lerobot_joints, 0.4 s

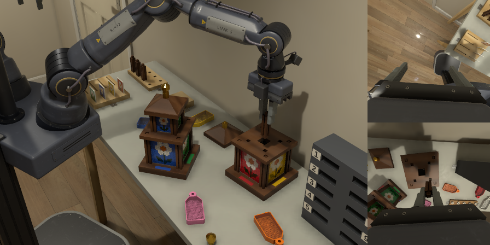R joints 38 42 -61 54 34 80 -68, 278 -723 241, 0 0 -100, -25 -97 0, 17. L joints 6 8 -10 93 -18 74 -12, 400 381 335, 0 0 -100, 0 -100 0, 110. Torso joints 580. Base. Camera -635 -1119 885, 67 49 -56, 57 -82 -4
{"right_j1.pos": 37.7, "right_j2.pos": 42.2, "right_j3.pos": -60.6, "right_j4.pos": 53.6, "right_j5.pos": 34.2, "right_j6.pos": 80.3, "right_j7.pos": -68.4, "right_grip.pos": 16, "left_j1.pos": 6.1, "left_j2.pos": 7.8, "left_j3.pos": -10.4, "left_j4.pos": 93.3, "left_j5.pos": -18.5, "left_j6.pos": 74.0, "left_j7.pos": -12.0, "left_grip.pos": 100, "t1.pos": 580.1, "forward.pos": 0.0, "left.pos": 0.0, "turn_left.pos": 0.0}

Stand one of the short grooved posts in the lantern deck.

{"right_j1.pos": 39.9, "right_j2.pos": 44.6, "right_j3.pos": -58.9, "right_j4.pos": 54.2, "right_j5.pos": 35.4, "right_j6.pos": 76.9, "right_j7.pos": -69.4, "right_grip.pos": 7, "left_j1.pos": 6.1, "left_j2.pos": 7.8, "left_j3.pos": -10.3, "left_j4.pos": 93.3, "left_j5.pos": -18.6, "left_j6.pos": 74.0, "left_j7.pos": -11.9, "left_grip.pos": 100, "t1.pos": 580.2, "forward.pos": 0.0, "left.pos": 0.0, "turn_left.pos": 0.0}
